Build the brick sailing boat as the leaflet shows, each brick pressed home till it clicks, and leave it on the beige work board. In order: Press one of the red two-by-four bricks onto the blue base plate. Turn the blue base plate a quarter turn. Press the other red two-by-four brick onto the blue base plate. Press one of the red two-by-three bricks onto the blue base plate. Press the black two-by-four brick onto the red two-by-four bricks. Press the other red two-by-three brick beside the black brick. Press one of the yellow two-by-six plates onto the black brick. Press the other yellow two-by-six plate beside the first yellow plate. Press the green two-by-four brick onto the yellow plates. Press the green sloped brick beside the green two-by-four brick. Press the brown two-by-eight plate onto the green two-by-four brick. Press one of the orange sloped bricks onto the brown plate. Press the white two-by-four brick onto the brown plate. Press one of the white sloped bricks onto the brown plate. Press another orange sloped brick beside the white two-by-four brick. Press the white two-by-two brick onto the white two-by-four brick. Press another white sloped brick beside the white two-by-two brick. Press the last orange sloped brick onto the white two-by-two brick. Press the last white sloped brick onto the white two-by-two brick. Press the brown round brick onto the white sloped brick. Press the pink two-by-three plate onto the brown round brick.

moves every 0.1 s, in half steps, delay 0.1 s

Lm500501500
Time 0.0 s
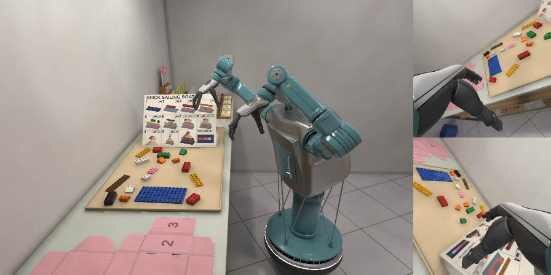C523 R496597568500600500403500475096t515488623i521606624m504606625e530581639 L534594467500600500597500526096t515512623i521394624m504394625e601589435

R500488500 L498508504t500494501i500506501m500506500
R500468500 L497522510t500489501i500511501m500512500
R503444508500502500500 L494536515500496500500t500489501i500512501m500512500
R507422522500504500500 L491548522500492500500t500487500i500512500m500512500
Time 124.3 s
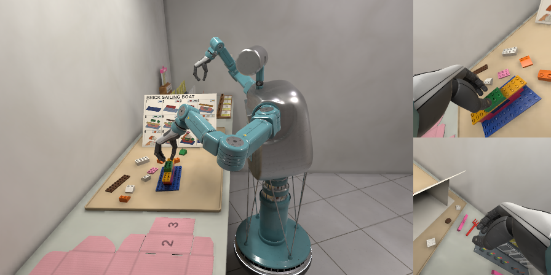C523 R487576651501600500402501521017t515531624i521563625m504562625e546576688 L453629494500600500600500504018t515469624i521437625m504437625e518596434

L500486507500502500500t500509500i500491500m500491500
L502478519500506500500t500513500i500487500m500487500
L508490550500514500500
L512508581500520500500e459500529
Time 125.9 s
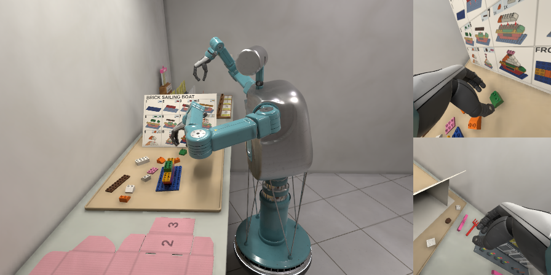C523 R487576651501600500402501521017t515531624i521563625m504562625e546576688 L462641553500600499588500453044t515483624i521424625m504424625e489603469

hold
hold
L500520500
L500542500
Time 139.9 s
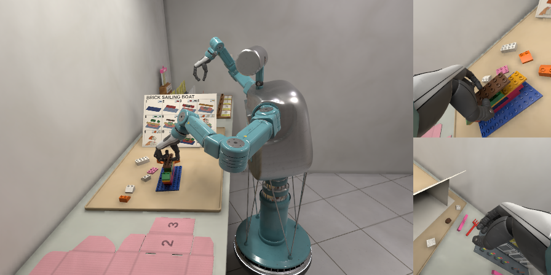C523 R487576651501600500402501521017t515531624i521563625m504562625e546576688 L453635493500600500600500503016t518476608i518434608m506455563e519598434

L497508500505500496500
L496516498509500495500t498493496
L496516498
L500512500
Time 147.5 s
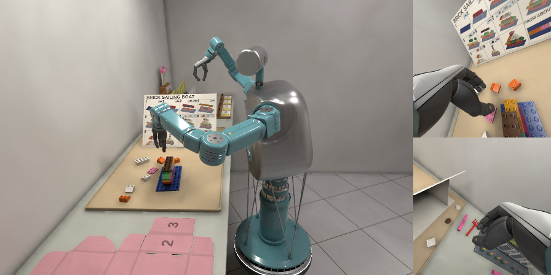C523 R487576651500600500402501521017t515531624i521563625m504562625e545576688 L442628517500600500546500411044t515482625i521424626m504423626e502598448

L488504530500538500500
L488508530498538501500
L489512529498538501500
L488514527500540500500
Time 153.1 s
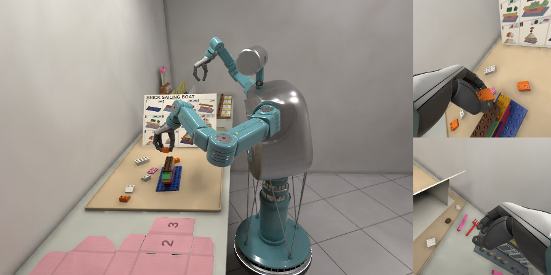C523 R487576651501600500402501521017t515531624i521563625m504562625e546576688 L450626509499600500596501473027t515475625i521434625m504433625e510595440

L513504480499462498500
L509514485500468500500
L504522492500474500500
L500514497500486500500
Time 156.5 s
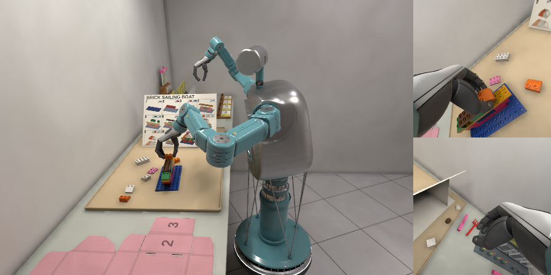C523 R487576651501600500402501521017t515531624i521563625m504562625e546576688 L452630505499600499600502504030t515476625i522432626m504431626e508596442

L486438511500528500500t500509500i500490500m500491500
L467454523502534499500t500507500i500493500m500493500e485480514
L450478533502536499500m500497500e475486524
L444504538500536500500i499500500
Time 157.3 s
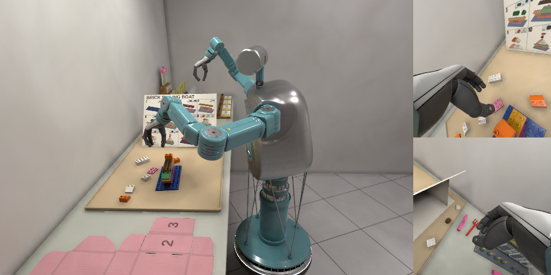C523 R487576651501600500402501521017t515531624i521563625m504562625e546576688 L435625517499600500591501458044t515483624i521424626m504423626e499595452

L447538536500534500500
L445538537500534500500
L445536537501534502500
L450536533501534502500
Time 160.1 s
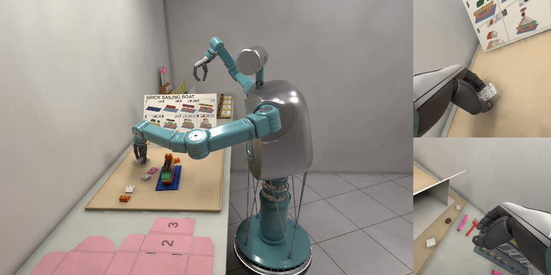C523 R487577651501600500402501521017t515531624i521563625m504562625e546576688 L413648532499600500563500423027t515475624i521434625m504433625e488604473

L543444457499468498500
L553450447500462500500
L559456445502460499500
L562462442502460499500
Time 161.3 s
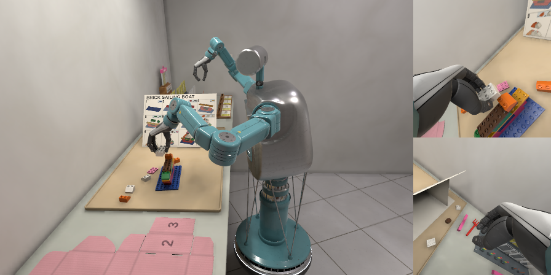C523 R487576651501600500402501521017t515531624i521563625m504562625e546576688 L448622497499600500600501493027t515475624i521434625m504433625e514593437

L519512483500486497500
L507512492
hold
hold
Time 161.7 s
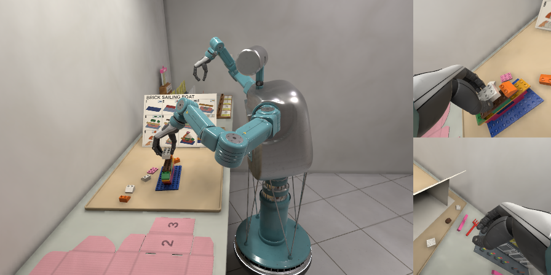C523 R487576651501600500402501521017t515531624i521563625m504562625e546576688 L452623494500600500600500502027t515475624i521434625m504433625e517594435

L500500500
L500502500
L500508503500498500500
L496516505500496500500
L498524504e500500500
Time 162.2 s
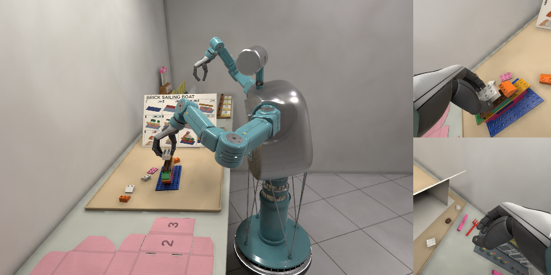C523 R487576651501600500402501521017t515531624i521563625m504562625e546576688 L452625494500600500600500504027t515475624i521434625m504433625e516594435

L498530501
L500524500
L500518503
L500514503
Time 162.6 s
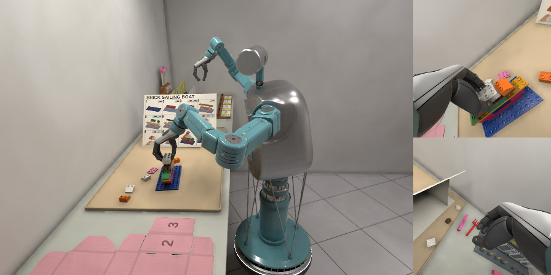C523 R487576651501600500402501521017t515531624i521563625m504562625e546576688 L452630495500600500600500504027t515475624i521434625m504433625e517595435

L501512502
hold
L500502500
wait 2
L500504500t501492499i500505499m500503500
Lt500501500i500501500m500501500
Li500499500m500499500
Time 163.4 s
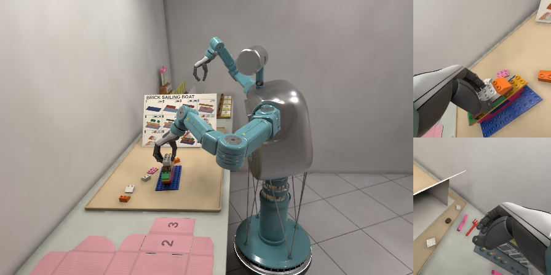C523 R487576651501600500402501521017t515531624i521563625m504562625e546576688 L452631495500600500600500504028t515476625i521433625m504433626e517596435

Lt500501500i500498500m500498500
Lt500501500i500498500m500497500
Lt500502500i500497500m500497500
L500492500t500505500i500495500m500495500
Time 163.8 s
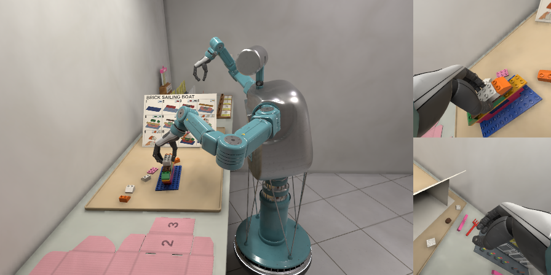C523 R487576651501600500402501521017t515531624i521563625m504562625e546576688 L452632495500600500600500504032t515477625i521431625m504430625e517596435

L500482500t500504500i500495500
L502470499500502500500t500502500
L502464499t500495500i500504500m500504500
L502476499500502500500t500489500i500511500m500510500
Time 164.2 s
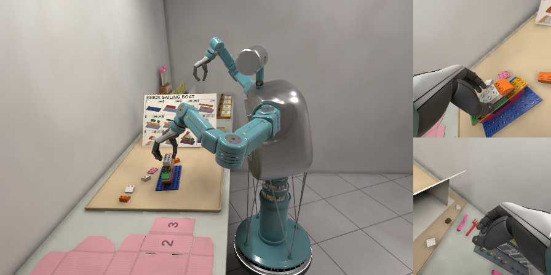C523 R487576651501600500402501521017t515531624i521563625m504562625e546576688 L452626495500600500600500503038t515480625i521427626m504427626e516594435

Lt500487500i500512500m500512500
Lt500488500i500512500m500513500
Lt500495499i500504499m500502499
Lt502483494i499512496m500506497
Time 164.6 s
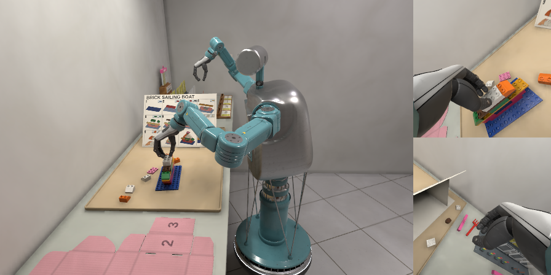C523 R487576651501600500402501521017t515531624i521563625m504562625e546576688 L452625495500600500600500503011t515467625i521440626m504440626e516594435

Lt500497500i500502500m500502500
Lt501491497i499507498m500505499
Lt502482492i499512495m500508497
Lt499503501i500499500m500500501
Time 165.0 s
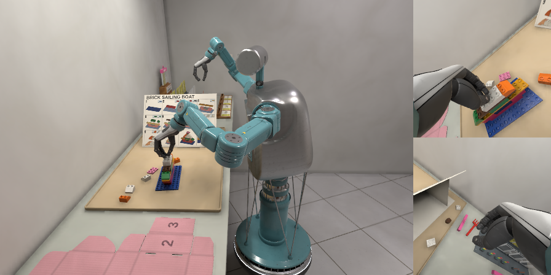C523 R487576651501600500402501521017t515531624i521563625m504562625e546576688 L452626495500600500600500503000t516457621i520447623m504445624e516594435

Lt500501501i500500501m500499501
L500506500t500508503i501496502m500496502
L500514500
L503528500
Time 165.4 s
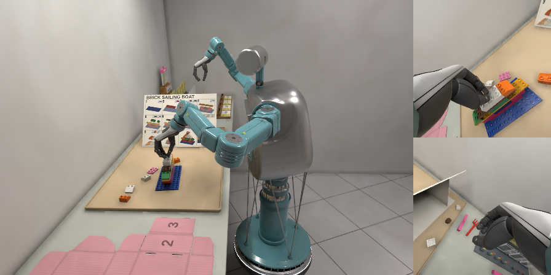C523 R487576651501600500402501521017t515531624i521563625m504562625e546576688 L452626495500600500600500503003t515462624i521445625m504443625e517594435

L506540501m500499501
L506548498i500497501
L507552500t500502501i500496501
L506554498t500503501
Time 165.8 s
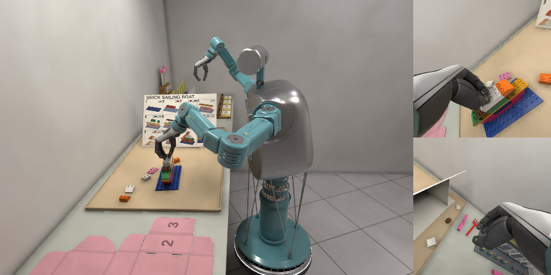C523 R488576651500600500402500521017t515531624i521563625m504562625e546576688 L452627495496600501600504503003t515462623i521445624m504443624e518595434

L506550498t500507502i500492502m500495502
L502530499t500511502i500489502m500492502
L497508500t501512502i501488502m500492502
L497488500t500507500i501488502m500491502
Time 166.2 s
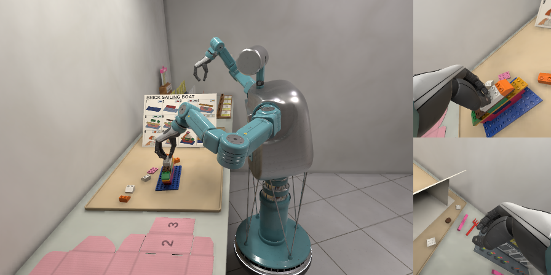C523 R487577651501600500402501521017t515531624i521563625m504562625e546576688 L453627495499600500600501503014t515470625i521442624m504441624e517595435

L497472500t500500499i501488502m500492502
L500474500t500497499i500499500m500498500
Li500505500m500503500
L500498500i500506499m500504499
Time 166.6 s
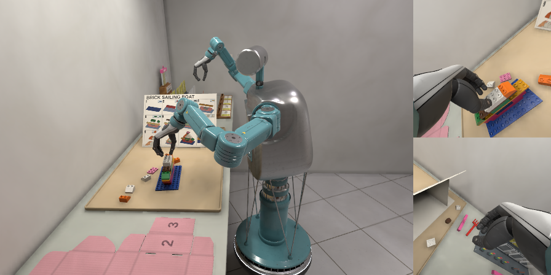C523 R487576651500600500402500521017t515531624i521563625m504562625e546576688 L452623495500600500600500503021t515469624i521433626m504434626e516594436

hold
L496500498t500504500i500498499m500498499
L481500489t500509500i500491500m500491500
L463500478500502500500t500513500i500487500m500487500
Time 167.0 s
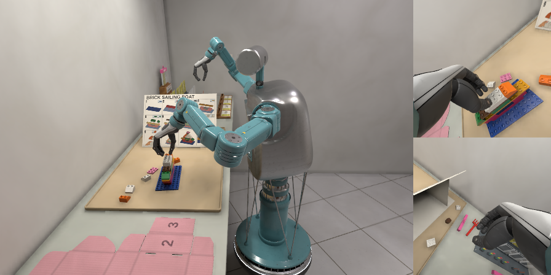C523 R487576651500600500402501521017t515531624i521563625m504562625e546576688 L451623494500600500600500503023t515472624i522434625m504434625e516594436

L440500465500506500500e494494505
L421500453500508500500
L409500447500508503500
L404506445500508503500
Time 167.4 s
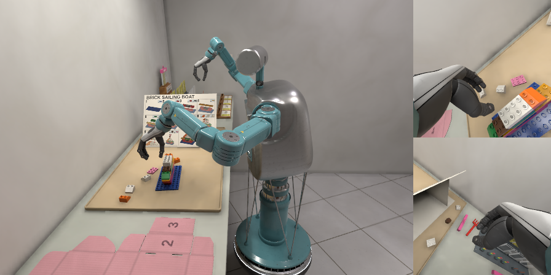C523 R487576651500600500402501521017t515531624i521563625m504562625e546576688 L435623485500600500600500497043t515482624i522424625m504424625e513593438

L407520445500508500500
L415538449500510500500
L437560460500508503500
L460572475500506503500
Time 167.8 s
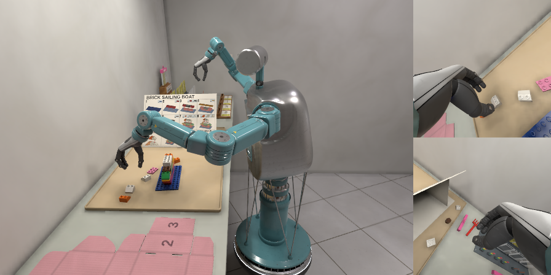C523 R487576651500600500402501521017t515531624i521563625m504562625e546576688 L417631474501600500600499491044t515482624i522424625m504424625e507597443

L481562489498506501500
L493544498
L497524500
L500510500
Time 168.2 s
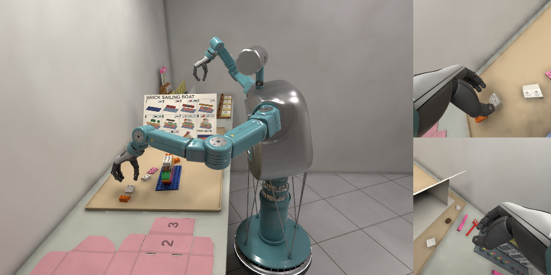C523 R487576651501600500402501521017t515531624i521563625m504562625e546576688 L415641473500600500599500488044t515482624i522424625m504424625e506601444

hold
hold
L500520500e503500498
L500542500
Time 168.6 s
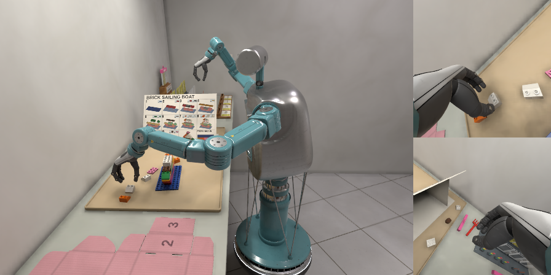C523 R487576651501600500402501521017t515531624i521563625m504562625e546576688 L415642473500600500599500488044t515482624i522424625m504424625e506601444

L500546500
L500538500t500497500i500502500m500503500
L500528500t500495500i500504500m500505500
L500520500i500504500m500505500
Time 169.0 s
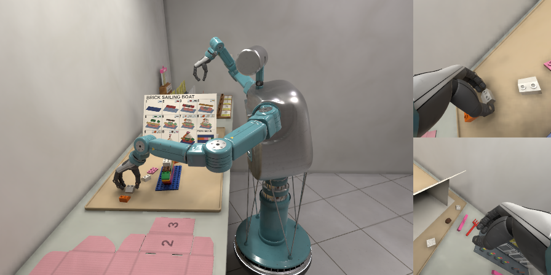C523 R487576651501600500402501521017t515531624i521563625m504562625e546576688 L415651473500600500599500488039t515480624i522426625m504426625e507604444

Lt500496500i500504500m500505500
L500504500t500497500i500504500m500505500
Lt500497500i500504500m500505500
Lt500497500i500504500m500505500
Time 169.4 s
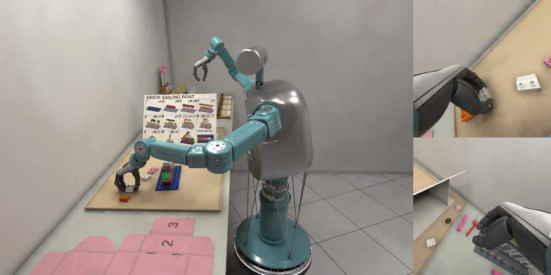C523 R487576651501600500402501521017t515531624i521563625m504562625e546576688 L415652473500600500599500488031t515477624i522431625m504432625e507604444

Lt500501500i500504500m500501500
Li500504500
Lt500495499i499502499m500502499
L500496500t501488498i499504499m500504499
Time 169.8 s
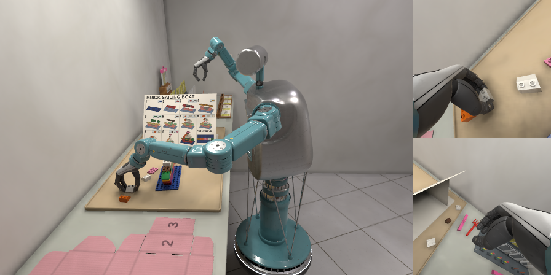C523 R487576651501600500402501521017t515531624i521563625m504562625e546576688 L415652473500600500599500488030t515478624i521433625m504433625e507604444

L504478502t501483496i499506498m500506498
L511456504501498502500t501485497i500507498m500505498
L535442509501494502500i500508498m500506498
L561436516500492500500
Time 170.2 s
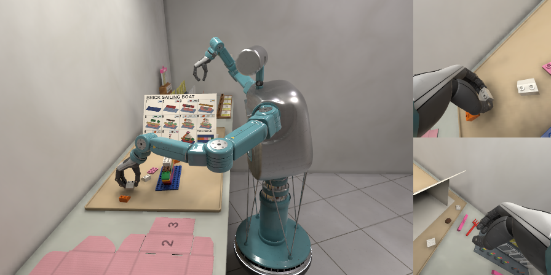C523 R487576651501600500402501521017t515531624i521563625m504562625e546576688 L418644474499600500600501490027t516475624i521433625m504433625e509602441

L580440522499492498500
L588448526500490497500
L590452524502490499500
L588454523500492500500e540476474
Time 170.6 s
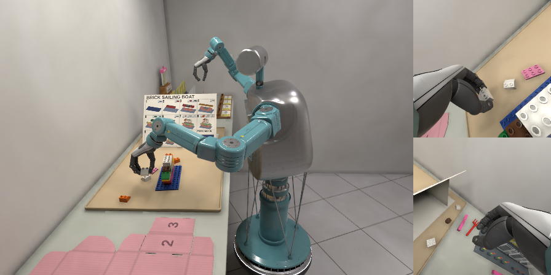C523 R487576651501600500402501521017t515531624i521563625m504562625e546576688 L436632479499600500600501497027t516475624i521433625m504433625e518597434

L577460521499492498500
L563470520500494497500
L547478515502496499500
L532484508502496499500
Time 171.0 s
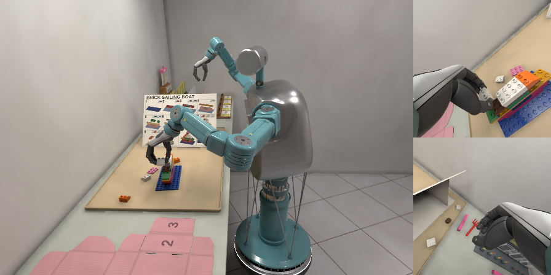C523 R487576651501600500402501521017t515531624i521563625m504562625e546576688 L450625483499600500600501502027t516475624i521433625m504433625e524594431

L516492505
L504498502
hold
hold
L500508500499506498500
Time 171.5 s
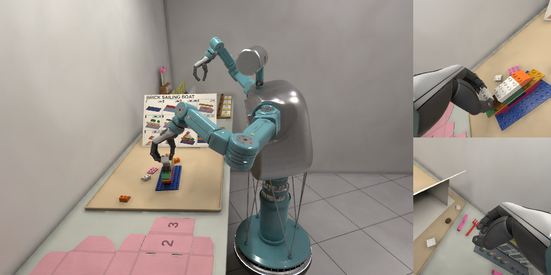C523 R487576651501600500402501521017t515531624i521563625m504562625e546576688 L452624483500600500600500503027t516475624i521433625m504433625e524594430

L500516500497510500500
L500524500
L500528500
L500526503500502500500
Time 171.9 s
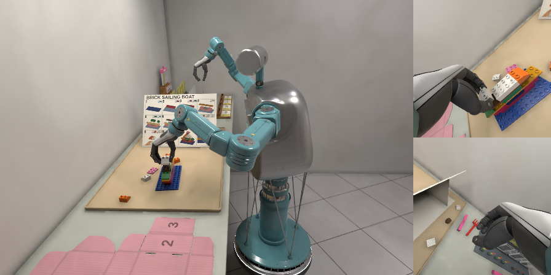C523 R487576651501600500402501521017t515531624i521563625m504562625e546576688 L452628483500600499600500499027t516475624i521433625m504433625e525595430

L500520503
L500514503t499486497
L500510503
L500506500
